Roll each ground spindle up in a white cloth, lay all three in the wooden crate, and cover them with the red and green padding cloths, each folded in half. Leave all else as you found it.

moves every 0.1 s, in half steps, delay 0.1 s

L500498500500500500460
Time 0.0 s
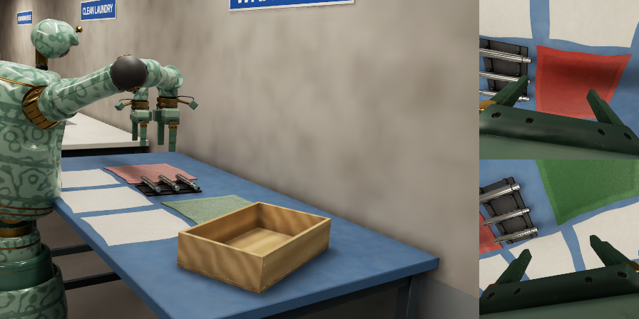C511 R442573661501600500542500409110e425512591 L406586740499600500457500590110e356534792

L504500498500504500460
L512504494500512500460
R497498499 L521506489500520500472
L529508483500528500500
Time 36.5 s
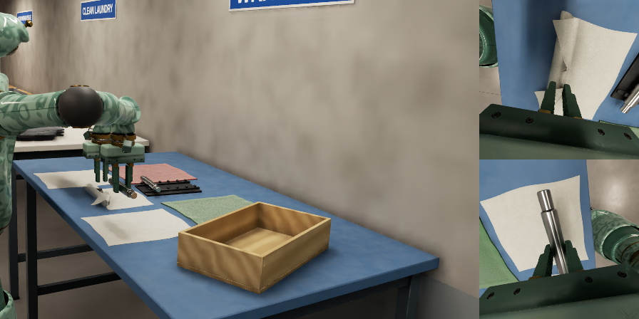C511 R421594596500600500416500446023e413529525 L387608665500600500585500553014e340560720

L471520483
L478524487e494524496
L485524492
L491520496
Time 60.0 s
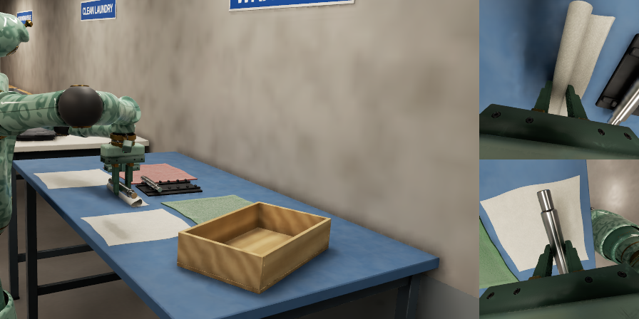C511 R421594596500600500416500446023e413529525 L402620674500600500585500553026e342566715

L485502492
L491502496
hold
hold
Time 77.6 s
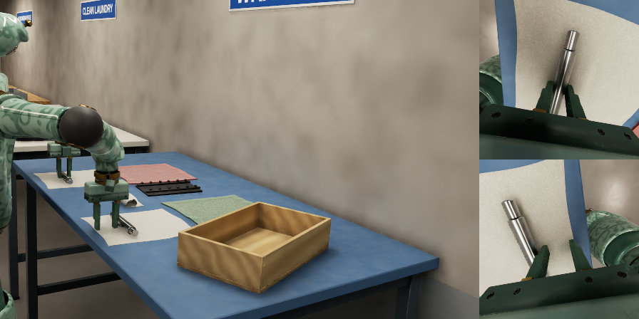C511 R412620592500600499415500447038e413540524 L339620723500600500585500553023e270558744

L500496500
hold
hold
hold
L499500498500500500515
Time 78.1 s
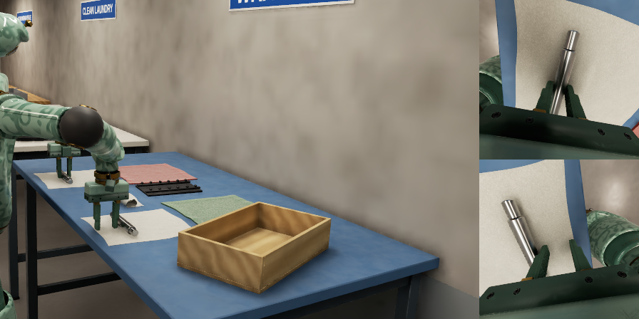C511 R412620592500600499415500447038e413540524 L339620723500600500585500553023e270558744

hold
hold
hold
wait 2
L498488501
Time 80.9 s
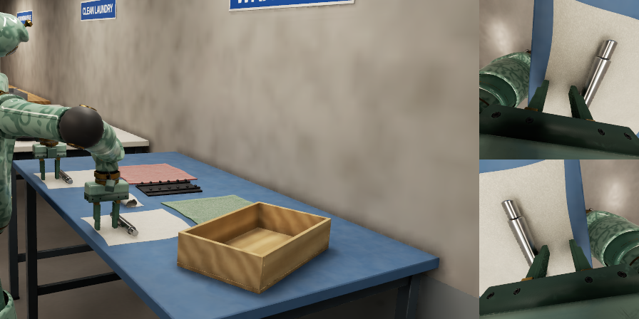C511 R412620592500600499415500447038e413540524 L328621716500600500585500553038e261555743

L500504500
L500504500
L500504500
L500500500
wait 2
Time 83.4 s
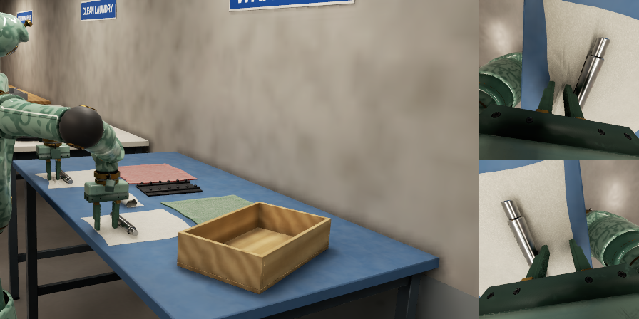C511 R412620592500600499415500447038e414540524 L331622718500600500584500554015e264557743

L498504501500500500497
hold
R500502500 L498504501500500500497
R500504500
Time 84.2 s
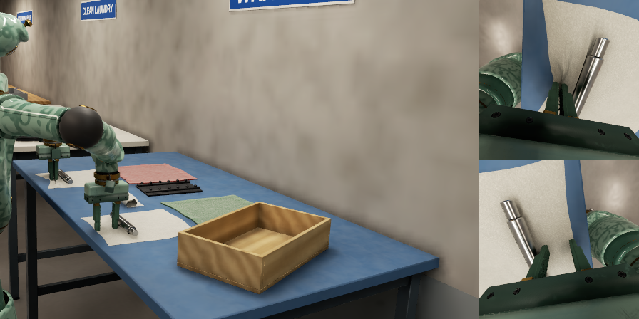C511 R412621592500600500415500447038e414540524 L331622718500600500584500554002e264557743

hold
L497500499
hold
L500500500500500500507
L500500500
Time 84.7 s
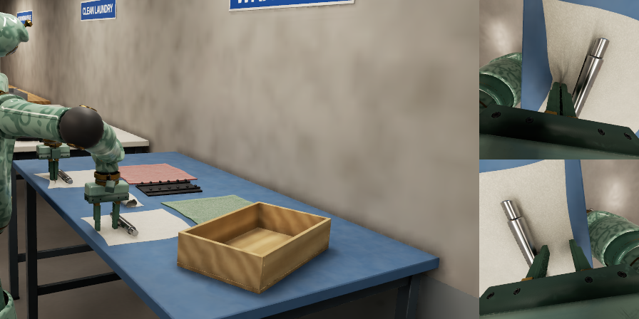C511 R412621592500600499415500447038e414540524 L331622718500600500584500554002e264557743

R500500500500500500497
R501502502
R502502504500500500497
R504504503
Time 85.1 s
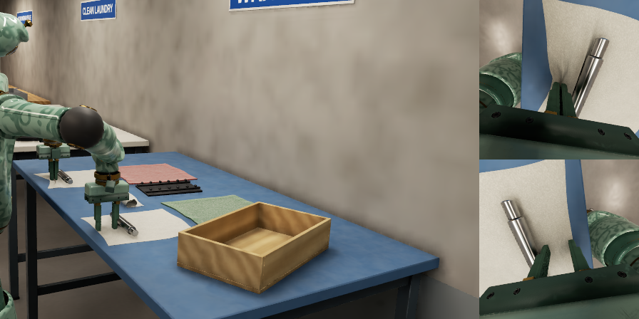C511 R412621592500600500415500447032e414540525 L331622718500600500584500554002e264557743

R504504503500500500497
R504504503
R504504503500500500497
R505504502
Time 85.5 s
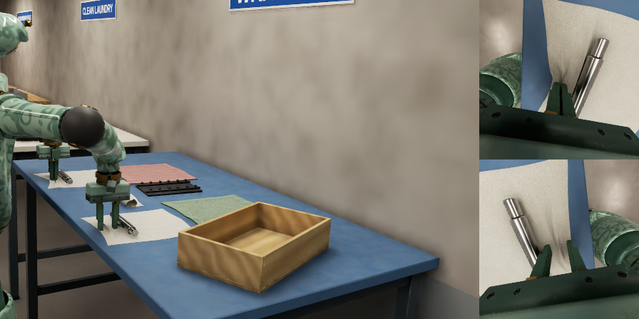C511 R413621593500600500415500447026e414540525 L331622718500600500584500554002e264557743

R505504502500500500497
hold
R504504503500500500497
R505504502
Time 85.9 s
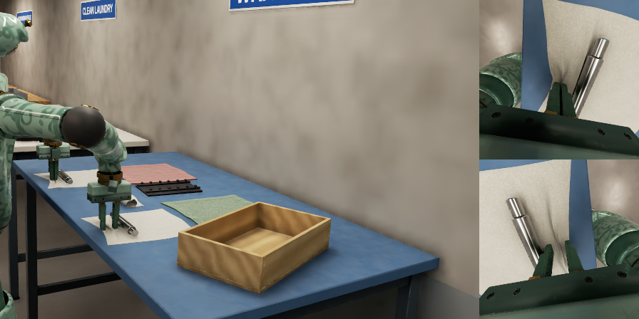C511 R413621593500600500415500447020e415540526 L331622718500600500584500554002e264557743

R505504502500500500497
hold
R500504500500500500497
R500504500
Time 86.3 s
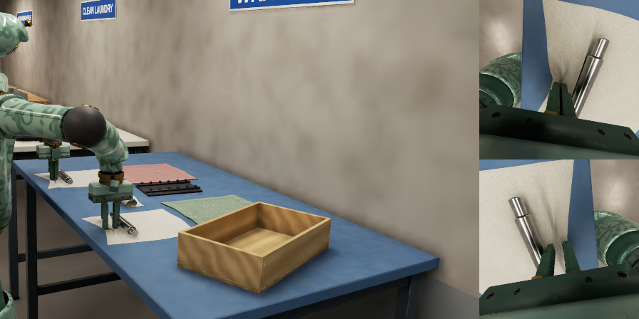C511 R414621594500600500415500447014e415540526 L331622718500600500584500554002e264557743

R500504500500500500497
hold
R500504500500500500497
hold
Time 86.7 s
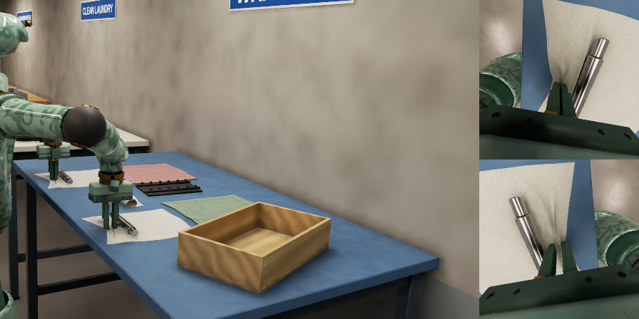C511 R414621594500600500415500447008e415540526 L331622718500600500584500554002e264557743

R499504498500500500497
hold
R499504498500500500497
hold
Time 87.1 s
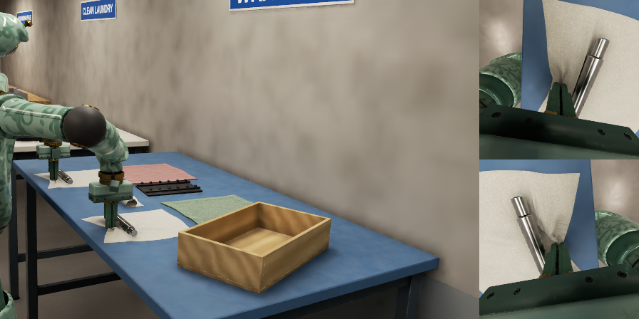C511 R414621594500600500415500447002e415540526 L331622718500600500584500554002e264557743

hold
R500496500 L500492500500500500490
R502488499 L503484501
R505478502499498503500 L506476504498500501500
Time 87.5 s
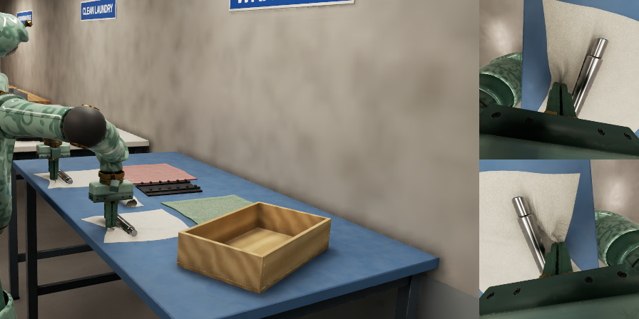C511 R415620594500600500415500447002e415540526 L331620718500600500584500554002e264556743

R508472503498498505500 L509472504497500504500
R513472507495500507500 L513474507495500507500
R513478509494500510500 L513478509494500510500
R513484509492500511500 L513486509495500512500
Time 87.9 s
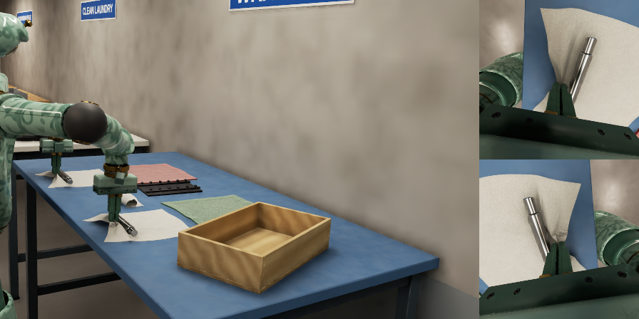C511 R417614595495600497416494446002e416537528 L333615720495600497584506554002e267555744

R513490507492500511500 L513494507495500512500
R513496507494500510500 L513498507494500510500
R511498508495500512500 L513498509492500511500
R511500508495500512500 L513498507494500510500
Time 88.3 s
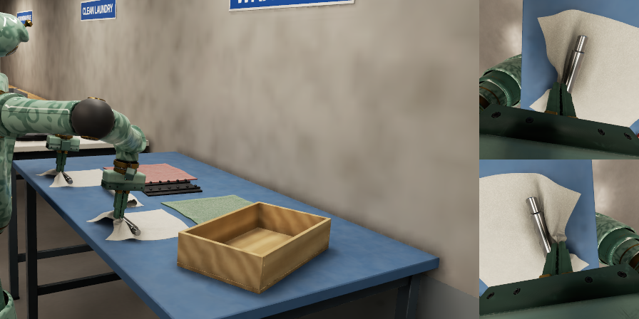C511 R419613597487599492417485447002e418536533 L336614721487599492583515553002e273556745

R511500508492500511500 L513498507494500510500
R510500506492500511500 L510500506494500510500
R510498506494500510500 L508500507494500510500
R509500504494500510500 L507500505495500512500
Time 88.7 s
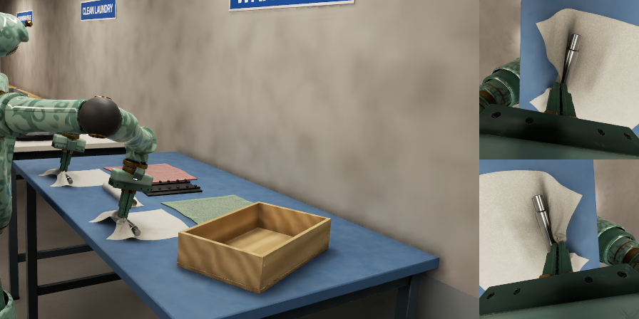C511 R422613598480597487418476448002e420535538 L338614723480597487582524552002e279557745

R509500504494500510500 L507500505495500512500
R506500504492500511500 L509500504492500511500
R507500505494500510500 L509500504492500511500
R507500505494500510500 L507498505494500510500
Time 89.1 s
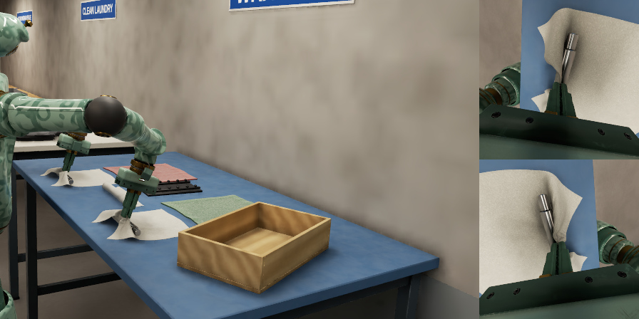C511 R424613599472594482420467449002e422535543 L340614724472594482580533551002e284557745

R509498504495500512500 L507498505494500510500
R509498504493500513500 L507500505494500510500
R507500505492500511500 L507500505495502512500
R507500505492500511500 L509498504495500512500
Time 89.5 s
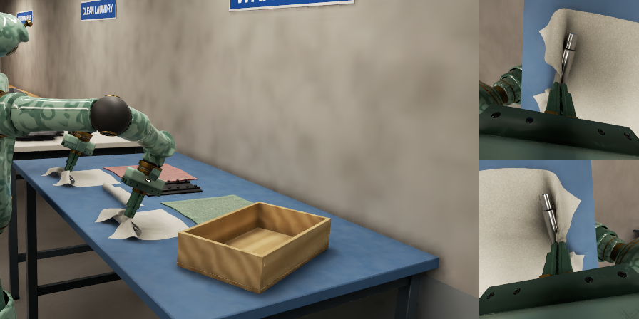C511 R425613601465591478423458451002e424536549 L342614725465591478577541549002e289557745

R508500503494500510500 L509500504492500511500
R508500503494500510500 L509500504494500510500
R507500505494500510500 L506500504494500510500
R507500505492500511500 L506500504494500510500
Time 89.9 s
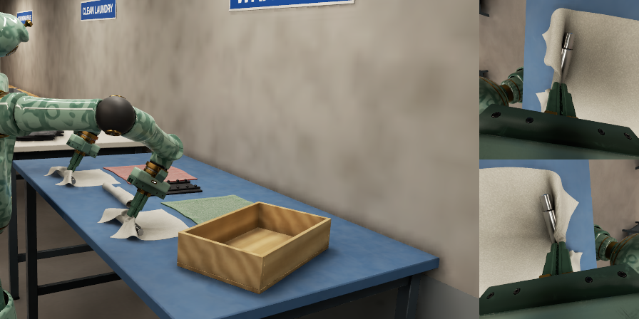C511 R427613602458587473427450453002e425536555 L344614726458587473573550546002e295557745

R507502505492500511500 L507500505494500510500
R507502505494500510500 L510500506495500512500
R509500504494500510500 L507500505495500512500
R509498504494500510500 L507500505494500510500
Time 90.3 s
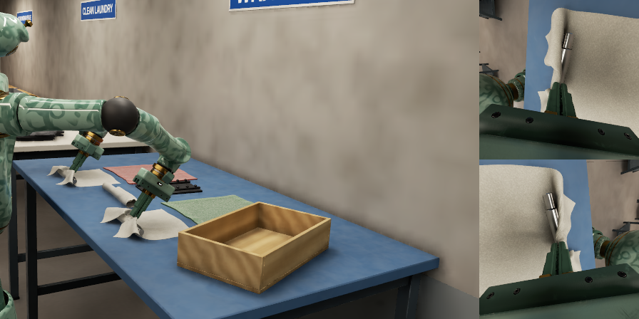C511 R429614603451582469431442456002e426538561 L345615727451582470569557544002e301556744

R507500505494500510500 L509500504494500510500
R510502506494500510500 L510502506494500510500
R515504508495500507500 L515502508495500507500e534490492
R516508510 L516508510497500504500
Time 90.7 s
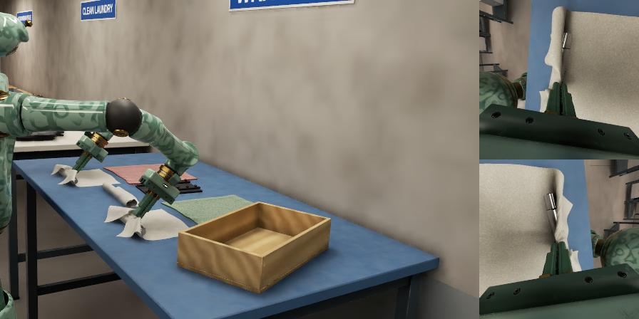C511 R432614604446577466435436459002e426539569 L348615729446577466565564541002e307555742

R514512511 L516512510
R512512510500498500500 L513514507
R509512504 L507512505
R505506502500500500500 L504506503
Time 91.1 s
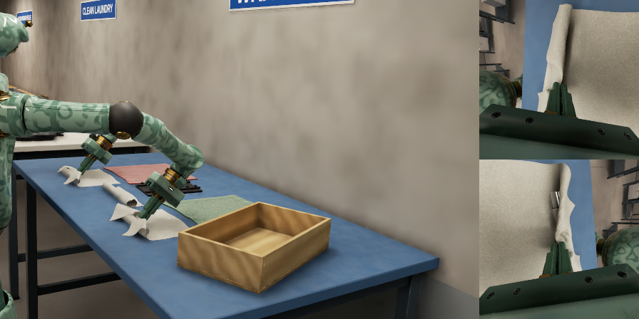C511 R434617606446576465436435459002e426542573 L351618731446577466565564541002e311556740

R500502500 L500502500500500500500
hold
hold
hold
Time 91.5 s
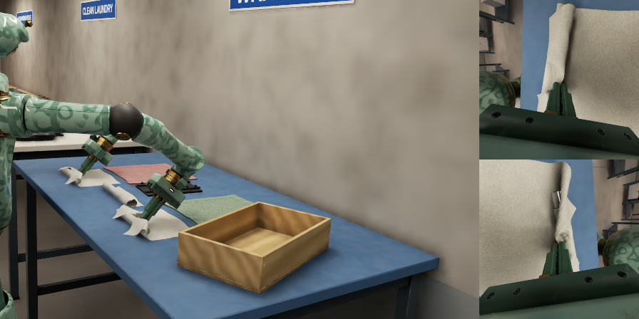C511 R434617606446576465436435459002e426542573 L351618731446577466565564541002e311557740

R499498498500500500512 L500498500500500500512
hold
hold
hold
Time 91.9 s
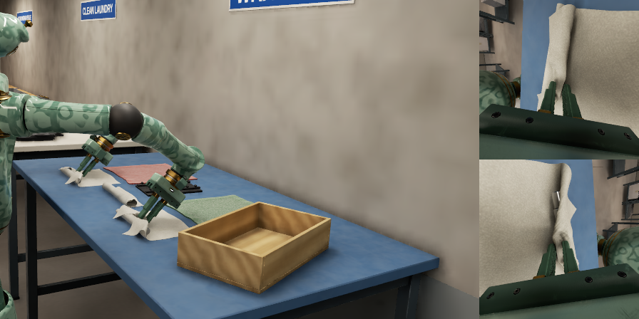C511 R434617606446576465436435459014e426542573 L351618731446577466565564541014e311557740

R500498500
R505494504503500496500 L504492503503500496500
R511486508506500490500 L510486506506500490500
R510482506510500484500 L510480506510500484500
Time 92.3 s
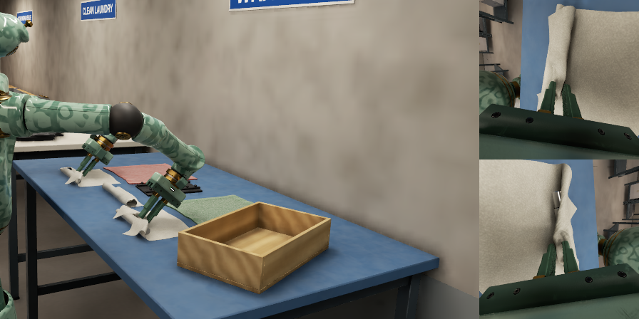C511 R436616607448579467434438458014e426541572 L352617731448579467567561542014e311556741

R506480504512502480500 L507480505512500480500
R503480501514502479500 L503480501511500478500
R502480499514500479500 L500482500511500478500
R500482500514500479500 L497482499512500480500
